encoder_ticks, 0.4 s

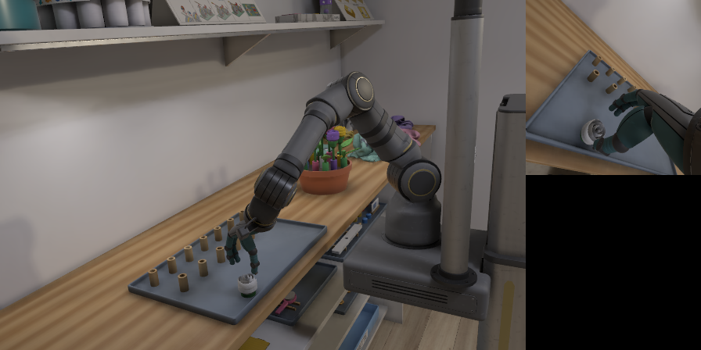R joints -34 31 43 98 -61 75 118, 318 370 79, 0 0 -100, 95 -32 0, 53, tips 13 7 105, 21 72 105, 6 73 106. Torso joints 539. Base. Camera -167 1029 524, 51 -81 -30, -85 -51 -8
1661,2403,2541,3157,1352,2900,3394,53,13,7,105,21,72,105,6,73,106,539,0,0,2048

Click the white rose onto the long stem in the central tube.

1658,2409,2538,3159,1348,2896,3400,53,13,7,105,20,72,105,5,73,106,539,0,0,2048
